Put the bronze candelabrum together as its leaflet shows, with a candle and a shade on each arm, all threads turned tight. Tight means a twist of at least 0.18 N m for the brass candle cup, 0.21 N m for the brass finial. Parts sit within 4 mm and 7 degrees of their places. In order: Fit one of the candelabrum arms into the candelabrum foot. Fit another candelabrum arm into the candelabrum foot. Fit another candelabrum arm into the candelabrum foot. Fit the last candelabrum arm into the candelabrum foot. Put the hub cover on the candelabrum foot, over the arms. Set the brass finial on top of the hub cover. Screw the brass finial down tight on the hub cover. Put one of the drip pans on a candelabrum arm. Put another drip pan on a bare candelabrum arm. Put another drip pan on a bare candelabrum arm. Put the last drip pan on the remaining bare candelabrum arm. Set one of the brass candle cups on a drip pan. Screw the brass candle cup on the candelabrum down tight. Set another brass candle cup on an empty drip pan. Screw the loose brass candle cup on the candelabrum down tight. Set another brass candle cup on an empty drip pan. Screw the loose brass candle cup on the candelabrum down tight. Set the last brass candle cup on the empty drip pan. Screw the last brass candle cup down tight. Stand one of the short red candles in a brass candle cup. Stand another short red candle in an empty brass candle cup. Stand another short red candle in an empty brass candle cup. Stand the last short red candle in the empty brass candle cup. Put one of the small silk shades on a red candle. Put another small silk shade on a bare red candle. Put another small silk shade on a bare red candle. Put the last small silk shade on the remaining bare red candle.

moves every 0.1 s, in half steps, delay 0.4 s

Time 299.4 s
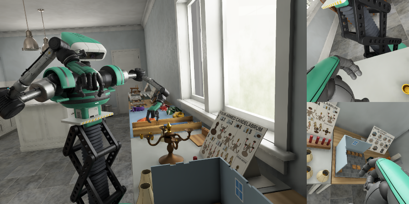C509 R439520436500600500593500462040t515509617i515585618m506543574r490540566l478539559e350524446 L492595606500600500588500548045t515483624i524422625m506422625r490460566l478461559e469507669

L479550581500524500500
L483540566500522500500m500501500
L487534549501516502500
L490534533
L494534520502502499500
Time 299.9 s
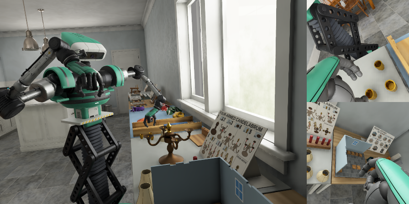C509 R439520436500600500593500462040t515509617i515585618m506543574r490540566l478539559e350524446 L486609629500600499596500528042t515481624i524425625m506424625r490460566l478461560e467503670

L497530509
L499522503
hold
L500502500
hold
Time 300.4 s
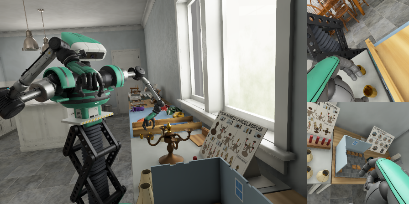C509 R439520436500600500593500462040t515509617i515585618m506543574r490540566l478539559e350524446 L484618637500600500598500521042t515482624i524425625m506425625r490460566l478461560e468506670

hold
L501514497
L503528493
L501534494
L502530499
L500524500
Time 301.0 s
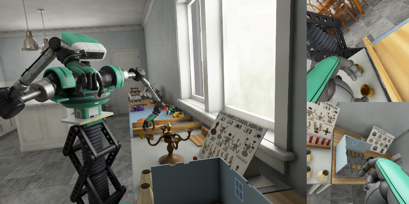C509 R439520436500600500593500462040t515509617i515585618m506543574r490540566l478539559e350524446 L484621637501600500598499521042t515482624i524425625m506425625r490460566l478461560e468508670

L500518500
L499510498
hold
hold
Lt500497500i500503500m500503500
